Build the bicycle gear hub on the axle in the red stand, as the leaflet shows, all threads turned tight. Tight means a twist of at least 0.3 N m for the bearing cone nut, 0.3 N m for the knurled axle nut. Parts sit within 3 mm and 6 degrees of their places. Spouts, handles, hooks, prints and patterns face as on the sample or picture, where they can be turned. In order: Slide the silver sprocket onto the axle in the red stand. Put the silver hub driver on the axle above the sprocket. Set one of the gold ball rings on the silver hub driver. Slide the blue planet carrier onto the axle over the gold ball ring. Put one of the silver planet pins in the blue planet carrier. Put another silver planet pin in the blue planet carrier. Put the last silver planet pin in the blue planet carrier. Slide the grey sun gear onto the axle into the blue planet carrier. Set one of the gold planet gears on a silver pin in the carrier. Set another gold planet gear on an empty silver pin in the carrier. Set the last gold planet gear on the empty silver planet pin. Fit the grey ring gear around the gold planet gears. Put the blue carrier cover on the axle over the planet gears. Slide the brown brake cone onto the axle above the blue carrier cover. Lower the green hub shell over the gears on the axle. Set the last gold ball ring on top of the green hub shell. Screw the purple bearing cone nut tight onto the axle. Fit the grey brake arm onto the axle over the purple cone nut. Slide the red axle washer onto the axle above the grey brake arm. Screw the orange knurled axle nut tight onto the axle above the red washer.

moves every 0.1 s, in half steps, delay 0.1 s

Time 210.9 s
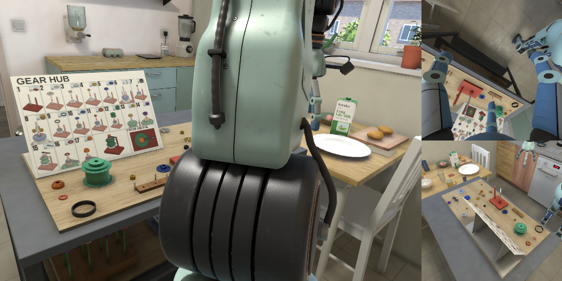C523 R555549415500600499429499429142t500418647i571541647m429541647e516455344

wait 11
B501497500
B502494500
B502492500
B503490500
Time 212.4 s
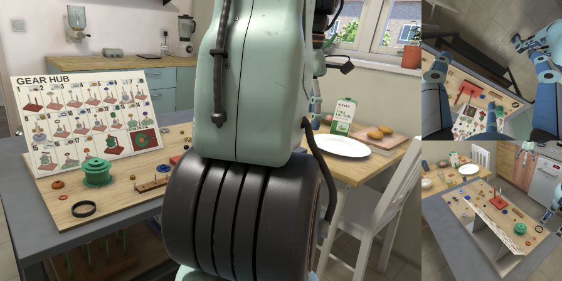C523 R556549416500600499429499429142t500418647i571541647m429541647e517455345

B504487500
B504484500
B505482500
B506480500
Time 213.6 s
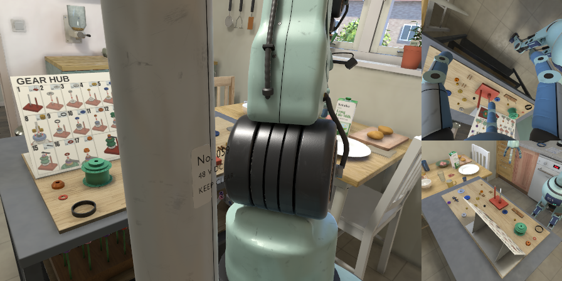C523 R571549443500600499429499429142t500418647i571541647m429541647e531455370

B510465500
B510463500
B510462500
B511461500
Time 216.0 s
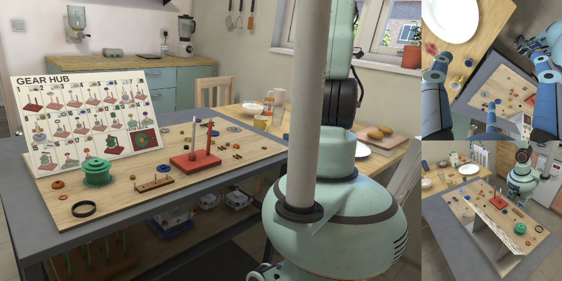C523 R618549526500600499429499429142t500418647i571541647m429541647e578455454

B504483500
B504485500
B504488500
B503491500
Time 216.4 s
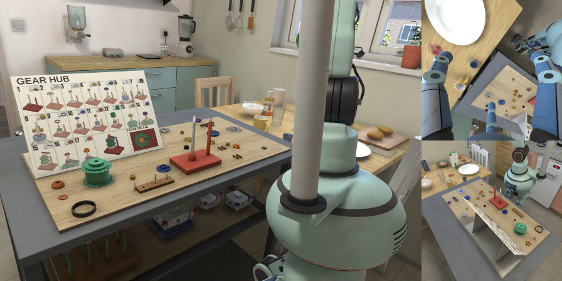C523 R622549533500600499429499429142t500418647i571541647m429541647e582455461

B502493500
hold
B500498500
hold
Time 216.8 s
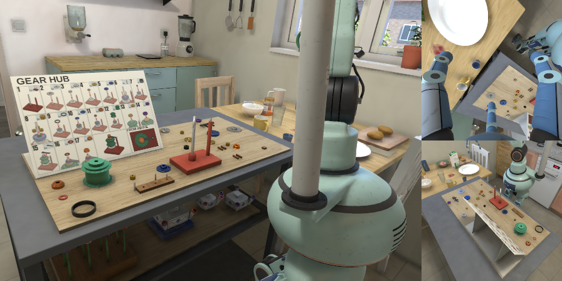C523 R623549535500600499429499429142t500418647i571541647m429541647e584455464

hold
hold
R493504502500502500500t500512500i490494500m510494500
R483510505500506500500
R468520510500512500500t500511500i491495500m509495500
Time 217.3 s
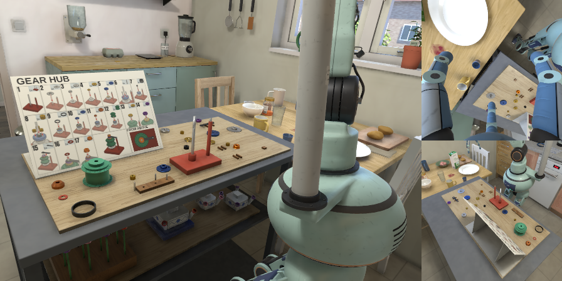C523 R622550535500600499429499430142t500420647i569540647m431540647e584455464

R455528515500516500500t500507499i491495499m509495499
R442536517500522500500t500506500i491495500m509495500
R432542520502526501500t500505500i491495500m509495500
R428546522502526501500t500506500i490494500m510494500
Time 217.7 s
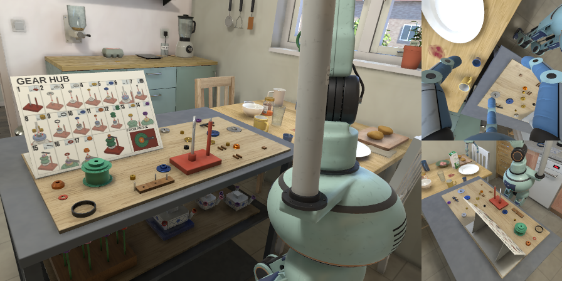C523 R613555538500600499421499439113t500434647i556532647m444532647e581456466

R428546522500526500500t500507500i490494500m510494500
R427546523500528500500t500508500i490494500m510494500
R428544522502528501500t500508500i490494499m510494499
R430546520500526503500t500508500i490494495m510494495
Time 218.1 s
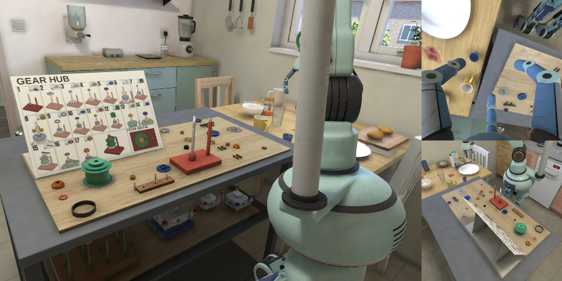C523 R597565543501600499410500457091t500442647i544526647m456526647e577458471

R428546522500526503500t500508500i490494491m510494491
R430546523502526501500t500508500i489494487m511494487
R427546523502528501500t500511495i491495490m509495490
R428546522502528501500t500512491i497498494m503498494
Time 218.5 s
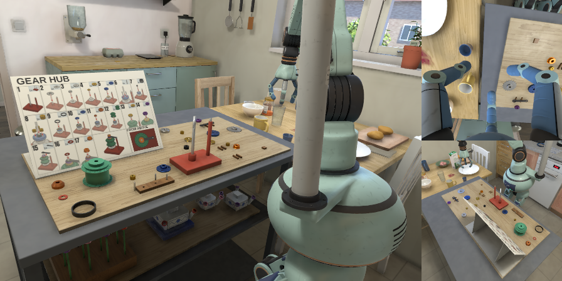C523 R582576547500600499403500476064t500452647i531518638m469518638e573462477

R428546522502526501500t500512488i498499498m502499498
R428546522502526501500t500511492i498499499m502499499
R428546522500528500500t500510499i491495496m509495496
R430546523500528500500t500496505i499500500m501500500
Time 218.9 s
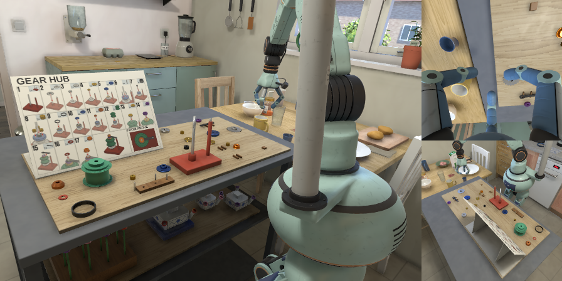C523 R566586552500600500400500496047t500467636i527515633m473515633e567468484

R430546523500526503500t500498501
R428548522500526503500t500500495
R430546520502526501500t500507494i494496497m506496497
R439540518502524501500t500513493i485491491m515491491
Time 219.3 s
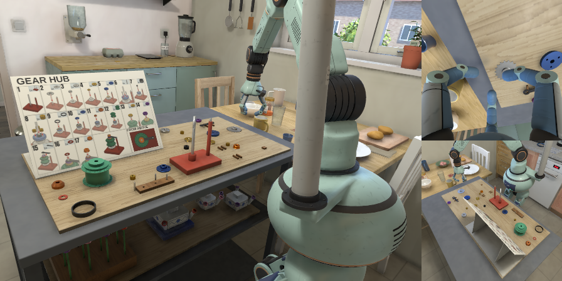C523 R550596557500600499401500517044t500468637i525515632m475515632e560477492

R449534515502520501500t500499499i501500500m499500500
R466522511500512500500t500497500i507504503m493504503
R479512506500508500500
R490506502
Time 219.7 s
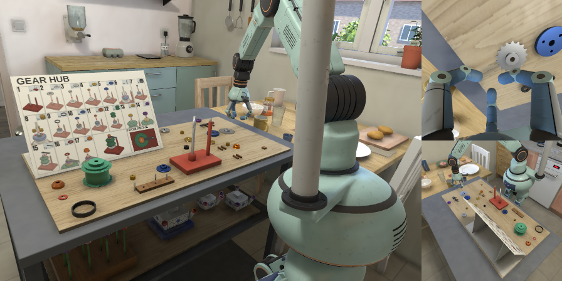C523 R539604560500600500405500531034t500472632i521512630m479512630e554484496

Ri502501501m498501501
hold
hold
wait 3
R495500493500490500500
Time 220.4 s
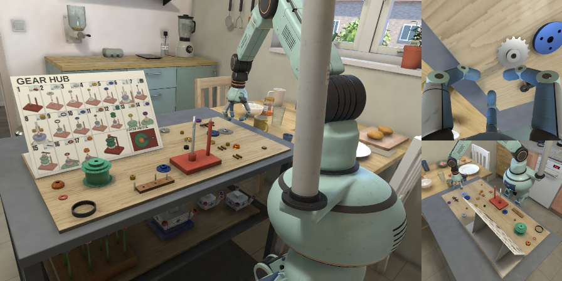C523 R538604561500600500405500533044t500470633i526515633m474515633e553484496

R489498488500480500500
R484498482500472500500
R481498479500468500500
R481498479500466500500
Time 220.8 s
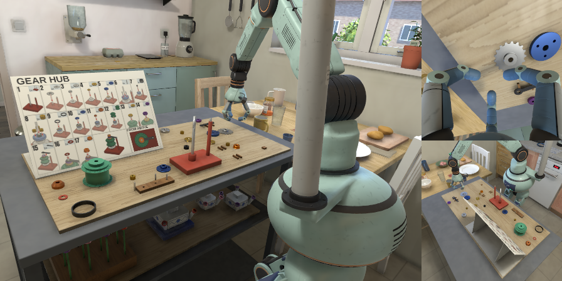C523 R536604558500600500402500520044t500470633i526515633m474515633e552483495

R481498479500466500500
R479498478500466500500
R480498481500468500500
R483500483500472500500
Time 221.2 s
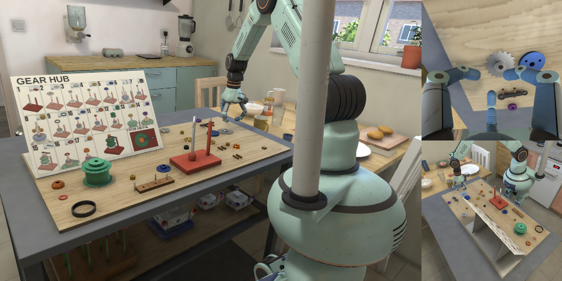C523 R531603554500600500400500494044t500470633i526515633m474515633e550481492

R486500486500476500500
R492500491500486500500
hold
hold
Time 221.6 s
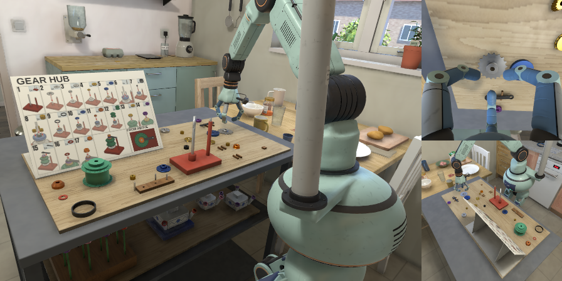C523 R528603551500600500403500477044t500470633i526515633m474515633e549480491

hold
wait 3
R500510500
R500522500
R498536499
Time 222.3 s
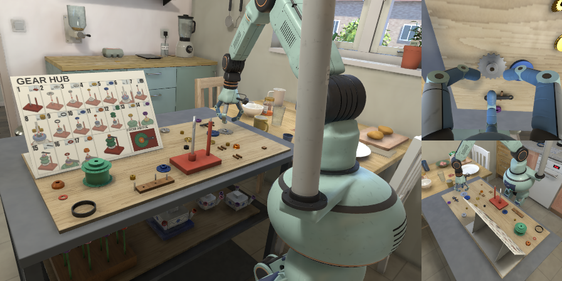C523 R528604551500600500403500477044t500470633i526515633m474515633e549481491

R498546499
R500542500
R500532500
R500524500
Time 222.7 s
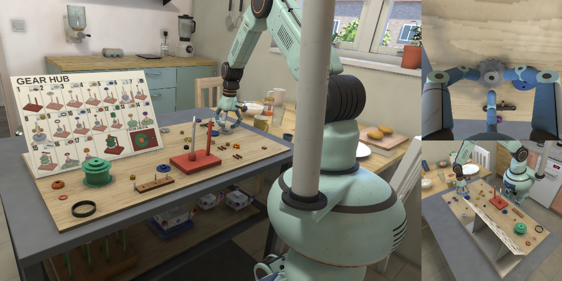C523 R528613550500600500403500477044t500470633i526515633m474515633e547485495

R500520500
R500512500
hold
hold
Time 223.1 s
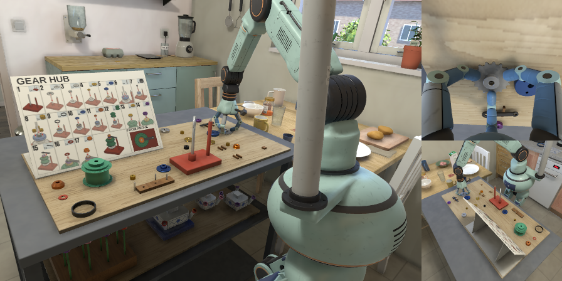C523 R528616550500600500403500477043t500471632i526515631m474515632e547487496

R502506501t500499501
R503504500t500505501i497498502m504498501
Ri497498501
R500504500i496498501
Rt500503500i496498500m504498500
Rt500503500m504498500
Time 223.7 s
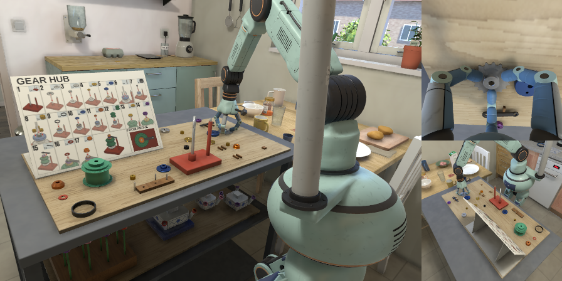C523 R528616550500600500403500477035t500475632i523513632m477513632e547487496

Ri496498500m504498500
Rt500502501i497498501m504498501
Rt500502501i497498501m503498501
Rt500503501i497498501m499500501
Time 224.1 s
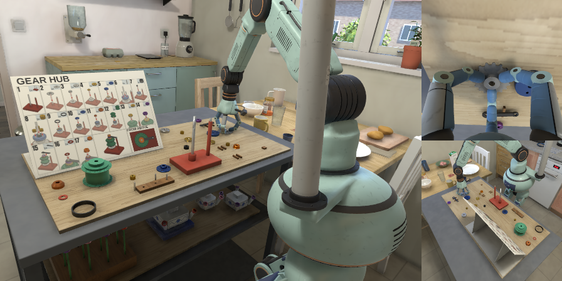C523 R528616550500600500403500477027t500478632i519511632m482511632e547487496

Rt500503500i496498500
Rt500501499i497498498m504497498
Rt500505496i491494494m512493493
Rt500510493i486491489m518490488
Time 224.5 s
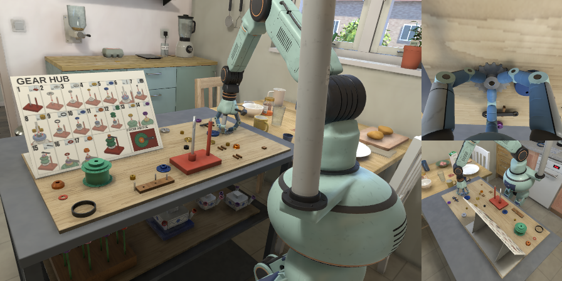C523 R528616550500600500403500477024t500480632i516510632m481511632e547487496

Rt500511493i485491489m517490488
hold
hold
R500490500
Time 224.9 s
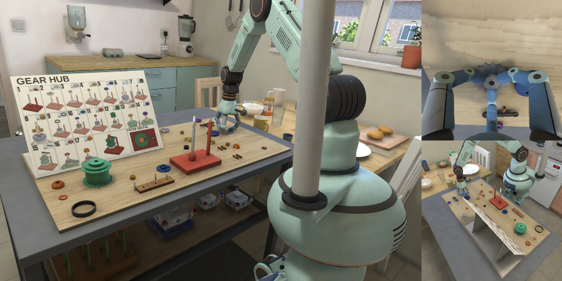C523 R528616550500600500403500477022t500480631i516509631m484510632e547487496

R498474496500502500500
R492452481500508500500
R483438461500512500500
R474434440500516500500
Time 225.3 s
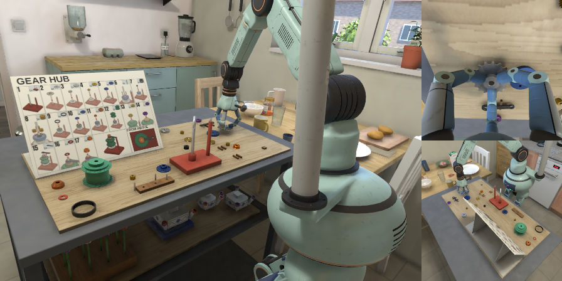C523 R527609548500600500402500481022t500480631i516509631m484510632e547483493

R467440424497516500500
R464446414497516500500
R464450411500518500500
R462452410500518500500
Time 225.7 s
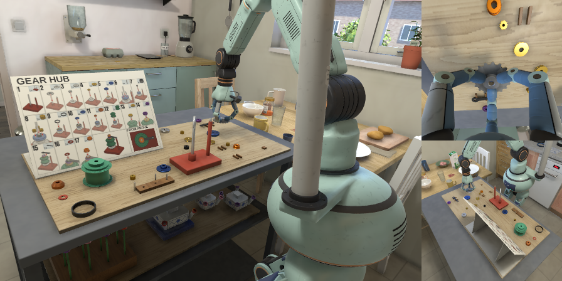C523 R520596531500600500400500493022t500480631i516509631m484510632e547471479

R461452412497518500500
R463454413497518500500
R462452410497518500500
R464452411497516500500
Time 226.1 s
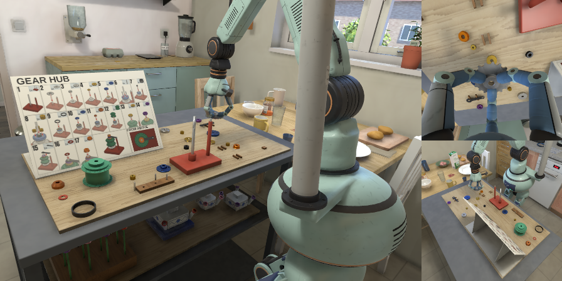C523 R512586512500600501400500507022t500480631i516509631m484510632e548461464

R464450411499516502500
R465450410499518502500
R465452410497518500500
R464456409497518500500i484493489
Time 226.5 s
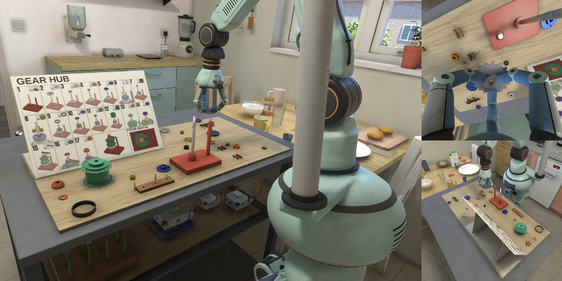C523 R504575492500600501402500520022t500480631i516509631m484510632e553454451

R464462409497518500500
R467474411497516500500
R471488422497512500500
R479500444497510500500
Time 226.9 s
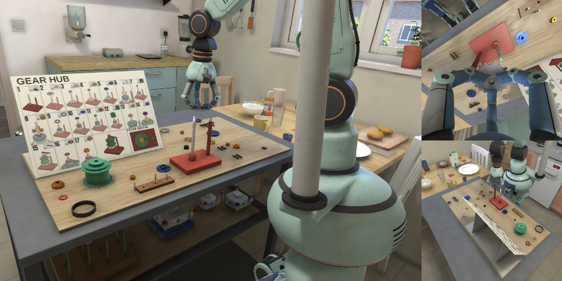C523 R497568473500600501405500532022t500480631i516509631m484510632e558451442

R487504466
R493504484499502502500
hold
R500500500
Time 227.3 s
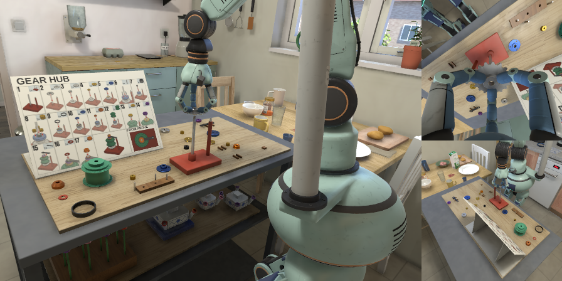C523 R495569466500600500407500536022t500480631i516509631m484510632e558451441

hold
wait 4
R503504500
R504510498501500498500
R503512500
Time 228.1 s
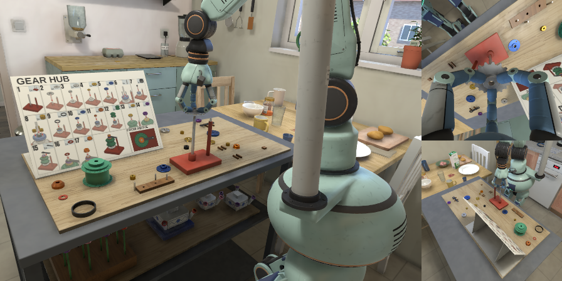C523 R495569466500600500407500536022t500480631i516509631m484510632e558451441

R502514501
R502518501i484493490m516489488
R500518500
hold
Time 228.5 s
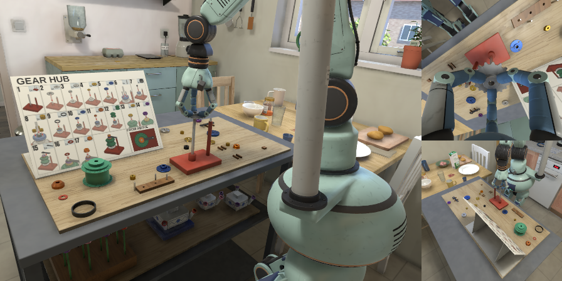C523 R495572466500600500407500536022t500480631i516509631m484510632e556451442

hold
hold
R500510500
R500524500
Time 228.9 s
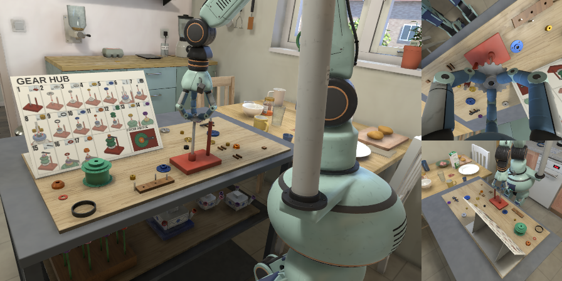C523 R495574466500600500407500536022t500480632i516509631m483509632e555452442

R500546500
R500562500
R500570500
R500566500
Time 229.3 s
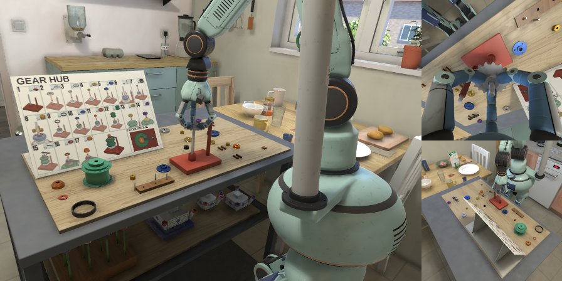C523 R495583466500600500407500536022t500480632i516509631m483509632e548454445

R500548500
R501530498
R503514500
hold
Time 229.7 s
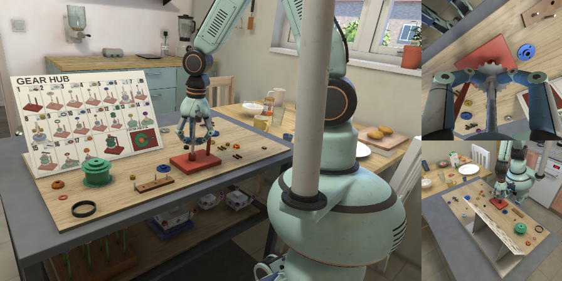C523 R495594466500600500407500536022t500480632i516509631m483509632e540459449

hold
R500500500t500508495i488494492m513492490
Rt500503499i496498498m505497498
Rt500499500i501500500m499500500
Rt500497500i503502500m497502500
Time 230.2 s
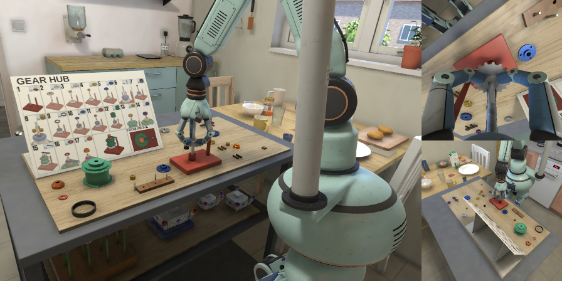C523 R495595466500600500407500536022t500480632i516509632m483510632e540459449

Rt500495500i504502500m496502500
hold
Rt500498500i503502500m498502500
hold
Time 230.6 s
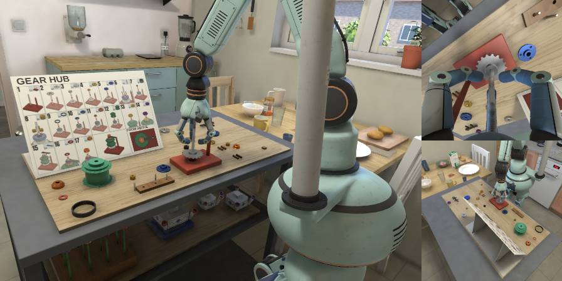C523 R495595466500600500407500536031t500475632i520511632m479512633e540459449

Ri502501501m499501500
Rt500500501i501501501
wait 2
R500488500t500494500i506503500m494503500
R500472500
R500444500i505503500
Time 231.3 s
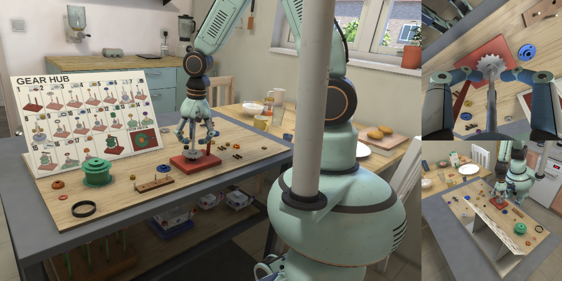C523 R495594466500600500407500536036t500474633i522513633m478513633e541458449

R501422498t500498500
R501414498
R500418503
R496442520
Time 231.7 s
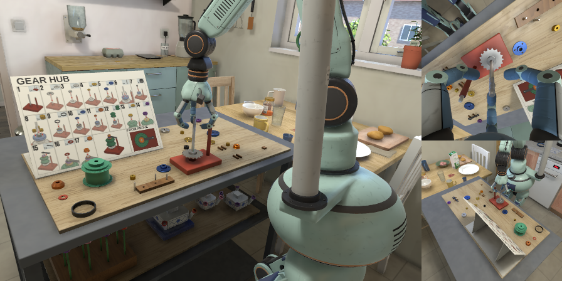C523 R496579466500600500407500536046t500469633i527516633m473516633e552453443

R489472542
R483500569
R478520590
R476532599
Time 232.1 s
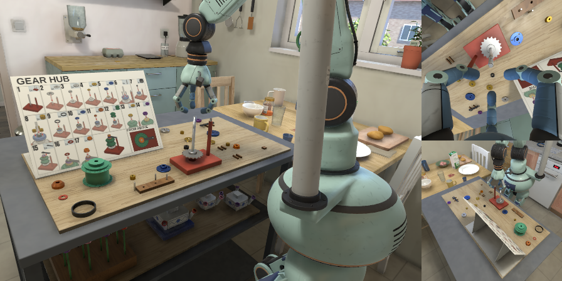C523 R493571475500600500407500536047t500469633i527516633m473516633e553452444

R475538601
R473542599
R470544597
R469546596
